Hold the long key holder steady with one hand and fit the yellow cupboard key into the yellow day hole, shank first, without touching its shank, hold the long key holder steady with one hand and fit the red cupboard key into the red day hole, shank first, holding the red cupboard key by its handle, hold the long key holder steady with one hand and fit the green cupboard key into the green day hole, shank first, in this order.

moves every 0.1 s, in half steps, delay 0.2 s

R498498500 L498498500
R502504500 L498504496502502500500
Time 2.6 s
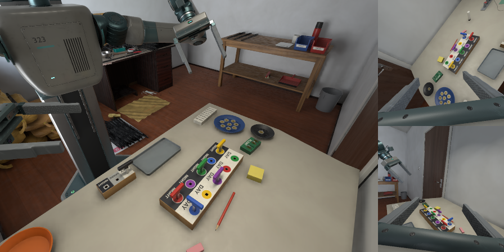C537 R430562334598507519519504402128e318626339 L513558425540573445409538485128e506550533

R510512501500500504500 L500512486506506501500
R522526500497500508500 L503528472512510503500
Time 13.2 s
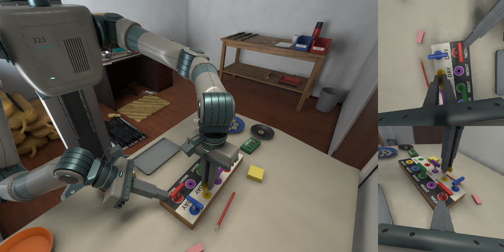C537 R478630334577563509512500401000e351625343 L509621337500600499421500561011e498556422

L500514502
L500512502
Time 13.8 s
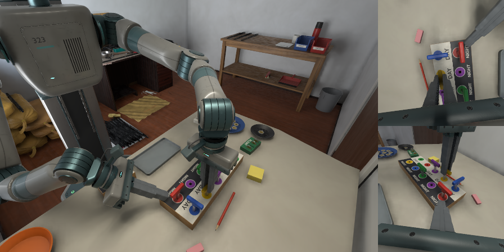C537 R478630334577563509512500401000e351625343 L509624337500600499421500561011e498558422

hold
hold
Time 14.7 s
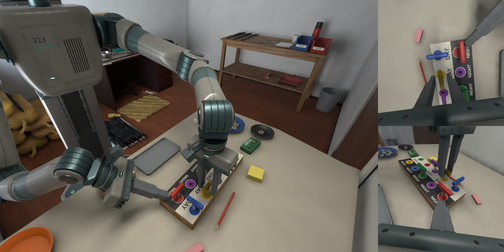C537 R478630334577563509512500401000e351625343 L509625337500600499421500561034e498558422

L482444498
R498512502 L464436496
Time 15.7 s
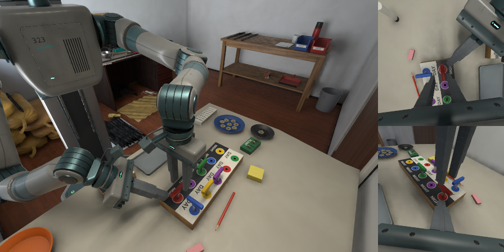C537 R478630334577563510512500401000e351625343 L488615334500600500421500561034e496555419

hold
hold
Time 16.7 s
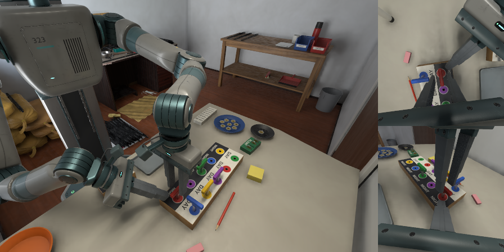C537 R478630334577563509512500401000e351625343 L486621334500600500421500562034e495558418

hold
hold
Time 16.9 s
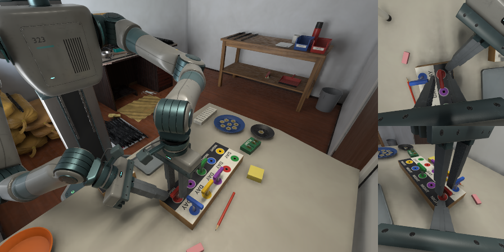C537 R478630334577563509512500401000e351625343 L486623334500600500421500562034e495561419

L500500502500500500466
hold
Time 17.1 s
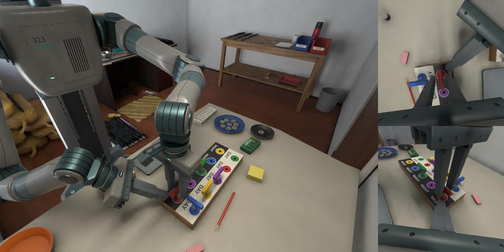C537 R478630334577563509512500401000e351625343 L486624334500600500421500562034e494561419

hold
hold
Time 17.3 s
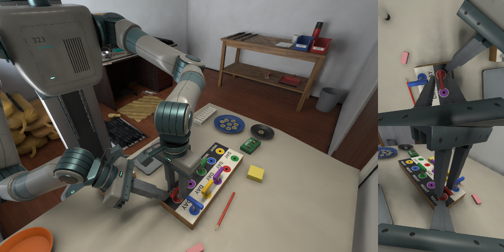C537 R478630334577563509512500401000e351625343 L486624334500600500421500562025e495561419

L500496500
L500488500
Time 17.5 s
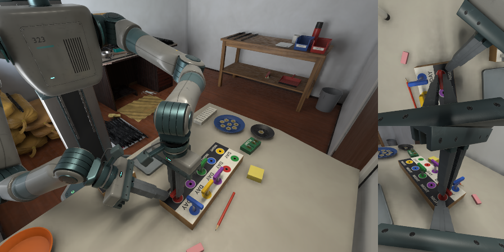C537 R478630334577563509512500401000e351625343 L486624334500600500422500562011e495561419

L500474500
L500458502
L500442502
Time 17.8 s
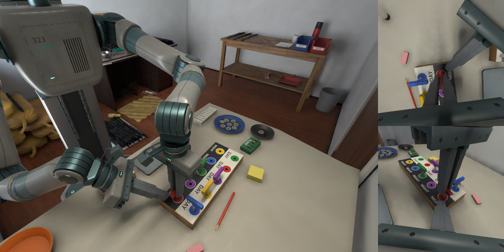C537 R478630334577563509512500401000e351625343 L486624334500600500421500562011e495561419

L504430504
L509422507
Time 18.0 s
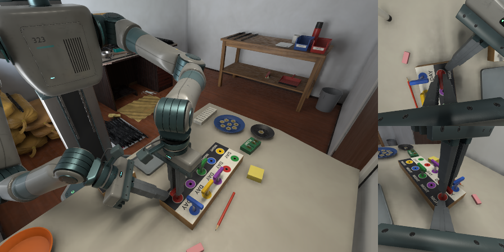C537 R478630334577563509512500401000e351625343 L486622334500600500421499562011e495559418

L528418521
L550420536
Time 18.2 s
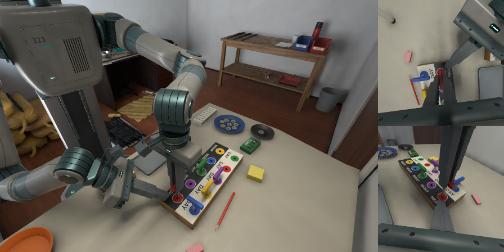C537 R478630334577563509512500401000e351625343 L487616334500600500421500562011e496556418

L575440553
L591464564
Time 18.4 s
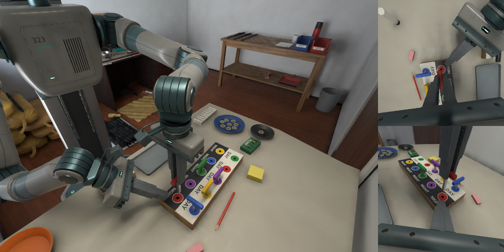C537 R478630334577563510512500401000e351625343 L488609335500600500422500562011e497553419

L599484569
L603494572
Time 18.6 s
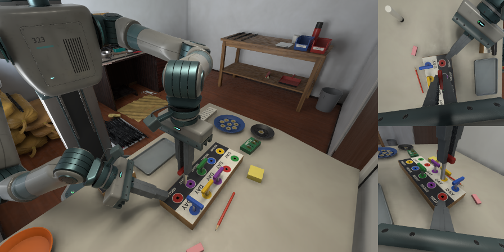C537 R478630334577563510512500401000e351625343 L494603339500600500421500562011e500549423

L603498572
L603502572
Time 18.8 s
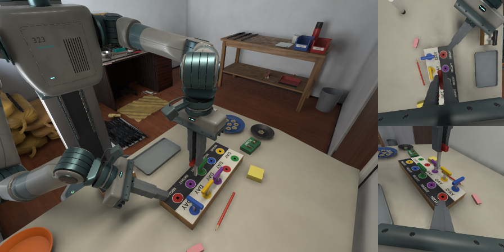C537 R478630334577563510512500401000e351625343 L502601345500600500422500562011e504548429

L597516569
L590536562
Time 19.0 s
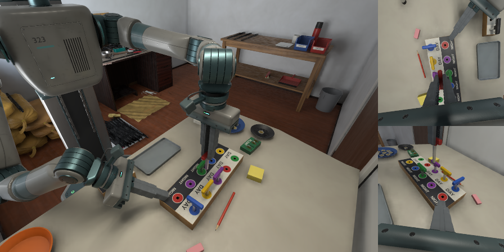C537 R478630334577563509512500401000e351625343 L511601351500600500422500562011e507548435

R496512502 L567556548
L543564531
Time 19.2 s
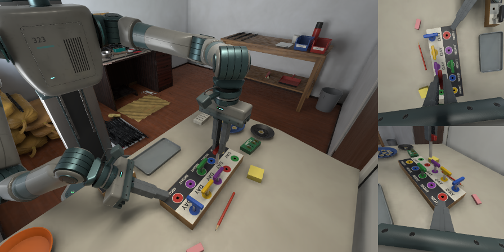C537 R478630334577563509512500401000e351625343 L520602357500600500422500562011e510547440

L520558516
L507544507
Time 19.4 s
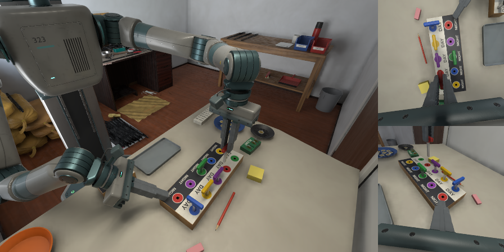C537 R478630334577563509512500401000e351625343 L527606361499600500422499562011e511549444

L502524502
hold
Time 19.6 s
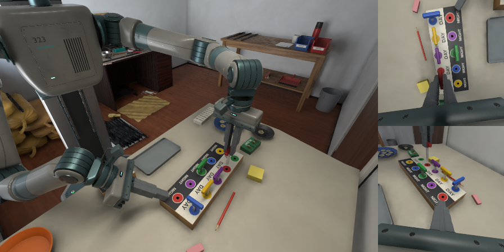C537 R478630334577563509512500401000e351625343 L529612363499600500421499562011e511552446

hold
hold
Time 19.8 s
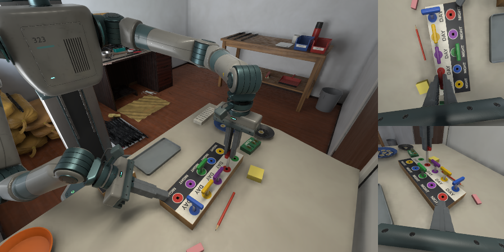C537 R478630334577563509512500401000e351625343 L530615363500600500422500562011e511553446

hold
hold
hold
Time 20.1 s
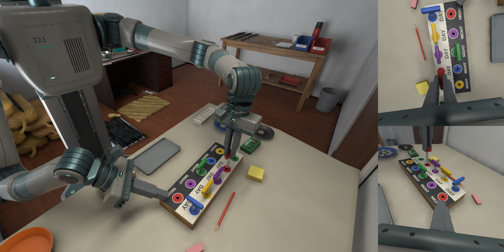C537 R478630334577563509512500401000e351625343 L530615363500600500421500562011e511553446

L496498498
hold
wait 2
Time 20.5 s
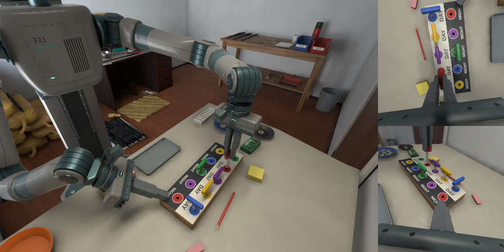C537 R478630334577563509512500401000e351625343 L530615363500600500421500562011e511553446

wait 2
L498502502500498500500
L496506502
L498508502
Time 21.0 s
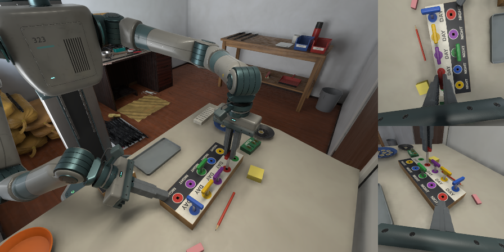C537 R478630334577563509512500401000e351625343 L530615363500600500421500562011e511553446

L498508502
L498508502
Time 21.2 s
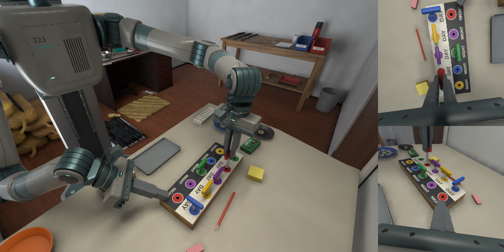C537 R478630334577563509512500401000e351625343 L529616363500600500421500561011e511554446

L498508500
L498510500
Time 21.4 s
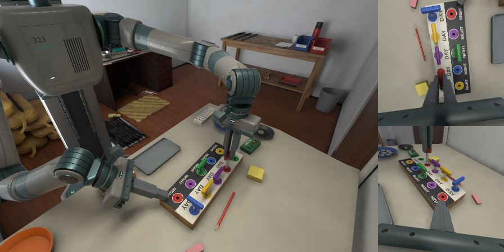C537 R478630334577563509512500401000e351625343 L529616363500600500421500561011e511554446

L498512500
L498512500
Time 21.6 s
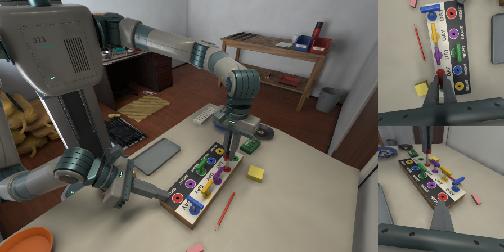C537 R478630334577563509512500401000e351625343 L529617363500600500421500561011e511555446

L498514500
L498512500
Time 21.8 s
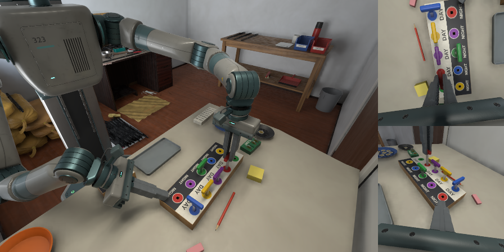C537 R478630334577563509512500401000e351625343 L529618363500600500421500561011e511555446

L498514500
L498512500
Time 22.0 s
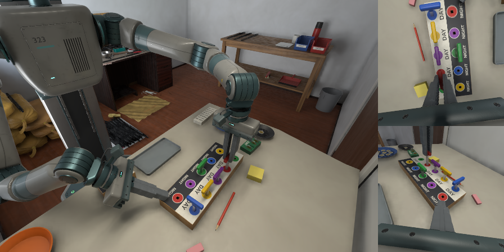C537 R478630334577563509512500401000e351625343 L529620363500600500421500561011e511556446

L498512500
L498512500
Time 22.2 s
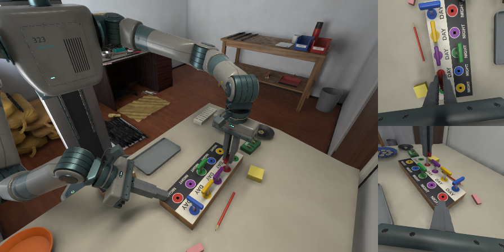C537 R478630334577563509512500401000e351625343 L529621363500600500421500561011e511556446

L498512500
L498514500
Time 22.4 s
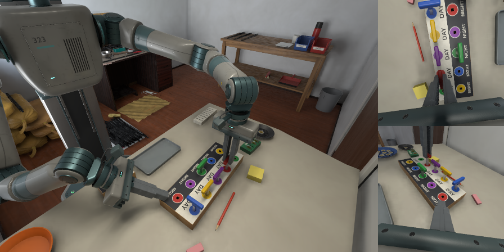C537 R478630334577563509512500401000e351625343 L529622363500600500421500561011e511557446

L498510500
L498506500
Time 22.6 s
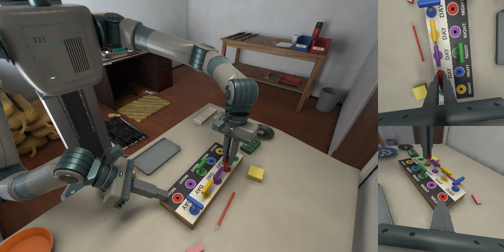C537 R478630334577563509512500401000e351625343 L529623363500600500421500561011e510558446

hold
hold
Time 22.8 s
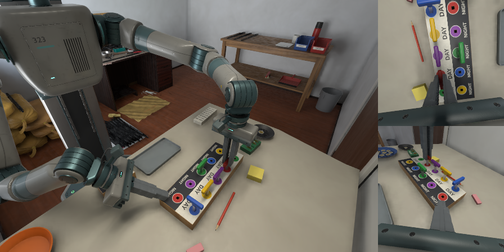C537 R478630334577563509512500401000e351625343 L529624363500600500421500561011e510558446

L498502500500500500523
hold
